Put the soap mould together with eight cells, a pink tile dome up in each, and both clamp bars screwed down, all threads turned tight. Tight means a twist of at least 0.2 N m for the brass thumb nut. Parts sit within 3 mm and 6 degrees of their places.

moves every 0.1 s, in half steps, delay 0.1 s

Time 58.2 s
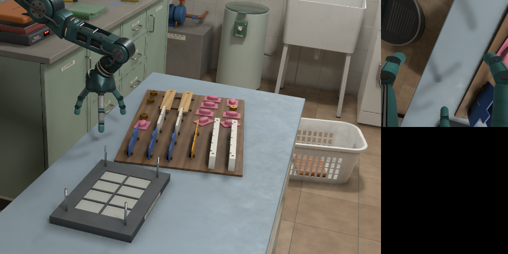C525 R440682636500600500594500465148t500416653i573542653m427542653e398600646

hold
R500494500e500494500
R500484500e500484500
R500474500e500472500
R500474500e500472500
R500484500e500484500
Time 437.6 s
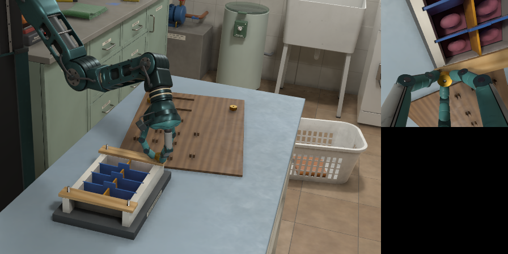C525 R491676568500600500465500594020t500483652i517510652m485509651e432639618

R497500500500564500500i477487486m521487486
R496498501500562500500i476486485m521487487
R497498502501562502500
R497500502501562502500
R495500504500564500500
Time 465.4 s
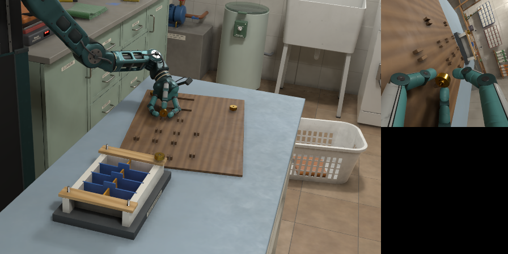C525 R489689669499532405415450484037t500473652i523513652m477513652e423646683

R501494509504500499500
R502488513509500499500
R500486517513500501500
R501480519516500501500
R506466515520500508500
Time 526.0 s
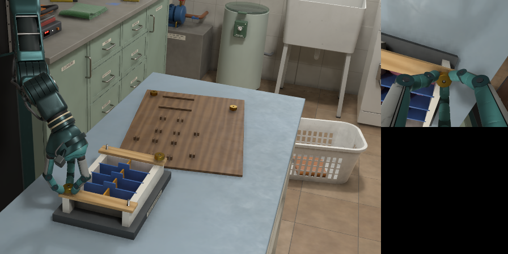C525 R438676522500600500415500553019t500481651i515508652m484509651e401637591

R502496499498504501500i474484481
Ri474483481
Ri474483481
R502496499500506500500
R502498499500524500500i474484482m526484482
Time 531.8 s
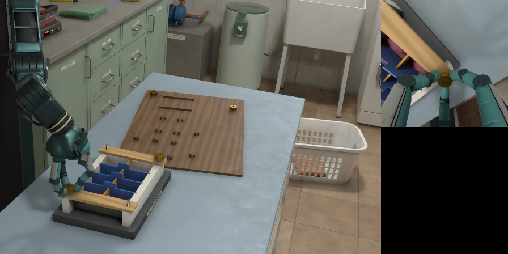C525 R438676522500600501400500496021t500483652i517510652m483510652e401627583

R500498500498552501500t500509495m512493493
R500498500499566498500t500511495i486492492m514492492
R497498500499570498500t500514493i480489488m518489489
R497498500500568500500t500518491i476486485m522487487
R498498501500568500500t500520489i474485483m525485484
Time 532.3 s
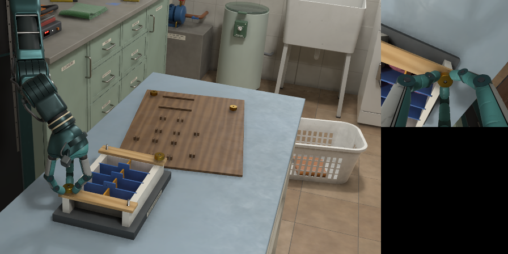C525 R438676521500600500412500547020t500483651i516509651m483510652e401636590

R501498504500570500500m526485482
R501498504498566501500i477486485m526485483
R502498503498544501500t500519490i478487485
hold
Rt500519490i478487486m524485484
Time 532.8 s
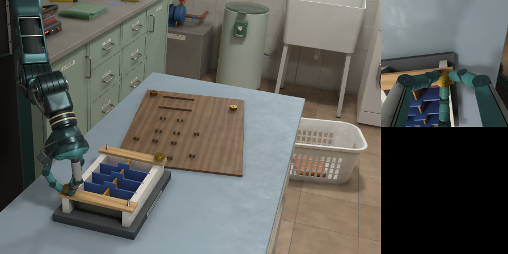C525 R438676522500600500439501580020t500482652i515509651m484509652e403639594

hold
Rt500515493i484490491m518489490
Rt500505498i494497497m506496497
Rt500499500i501500500m499500500
Rt500499500
Rt500498500i501501500m499501500
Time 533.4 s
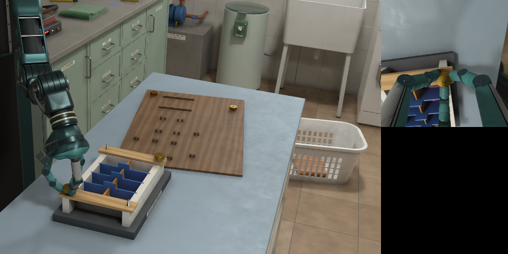C525 R438676522500600499440501580022t500481652i516509652m483510652e403639594

Rt500498499i501501499m499501499
Rt500494500i504502500m496502500
Ri505503500m495503500
Rm496502500
Ri502501500
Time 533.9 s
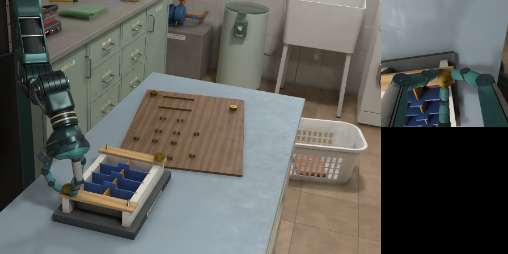C525 R438676522500600499440501580034t500475652i521512652m478513652e404639594

Rt500499500
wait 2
R500496500
R500484500e500482500
R500466500e500464500
R500450500e500452500
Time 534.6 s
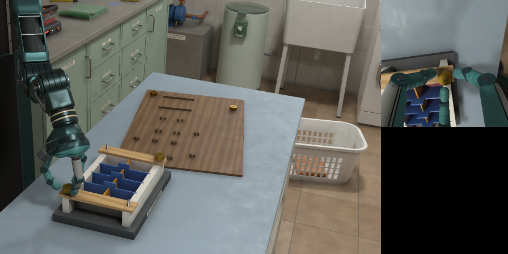C525 R438672521500600499440500580036t500474652i523513652m477513652e404635594

R500444503e500452497
R501446502e500452497
R500450500e500452497
R500458500e500454500
R500468500e498456501
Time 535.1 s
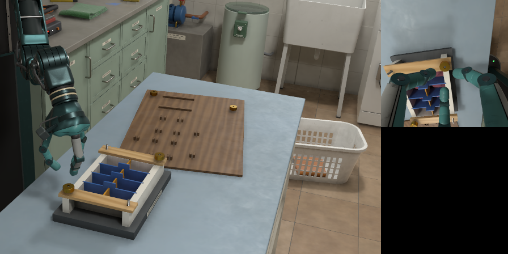C525 R438659522500600499440500580036t500474652i523513652m477513652e404623594

R500484500
hold
hold
hold
hold
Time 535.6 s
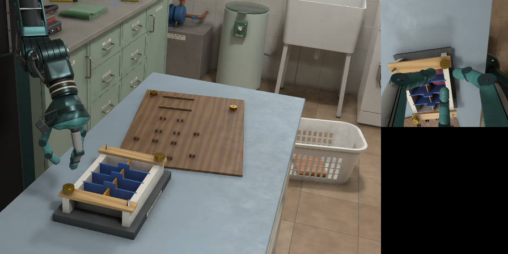C525 R438657522500600499440500580036t500474652i523513652m477513652e403620594

R523500515500494500500t500501500m501500500
R549502531500488500500t500503499i497498499m503498499
R575506549500480500500t500501500i500500501m501500500
R589508562500476500500
R593510571500474500500i501501501
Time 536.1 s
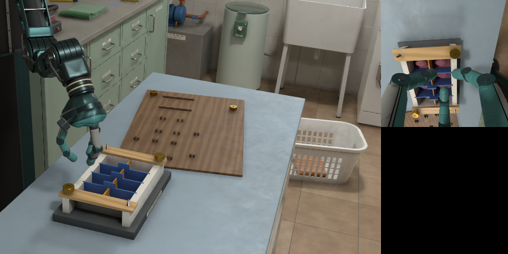C525 R452658531500600499430500572034t500475652i522513653m478513652e409621598

R591508575500474500500t500499500
R586508578502474499500m500500501
R583508581502474499500
R579508586502474499500
R576508588500474500500
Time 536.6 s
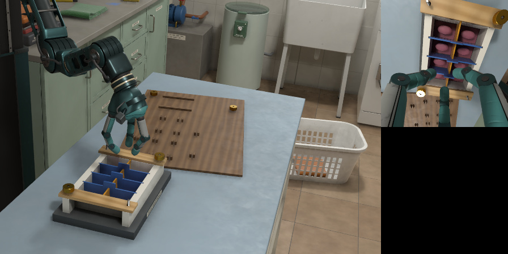C525 R472660549500600500417500556035t500474652i523513653m478513653e416623606

R574508592500474500500
R569508596500474500500
R564508599502472499500
R558508601502472499500
R554508602502474499500
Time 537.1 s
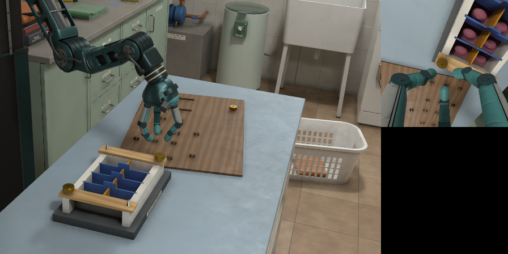C525 R492662576500600500405500532035t500474652i523513653m478513653e424626618

R550508607500474500500
R546508608500474500500
R541508611502472499500
R533508611502472499500
R529508612500472500500
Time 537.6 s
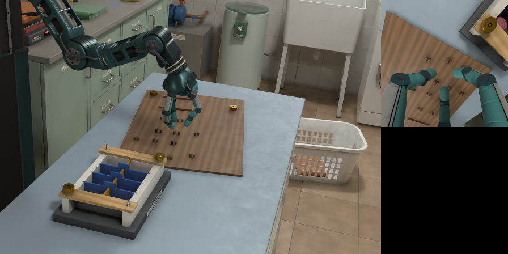C525 R502664602500600500401500510035t500474652i523513653m478513653e427628628

R523508614500472500500
R519510615503472500500
R511510615503472500500
R508508617502472499500
R502508619500472500500
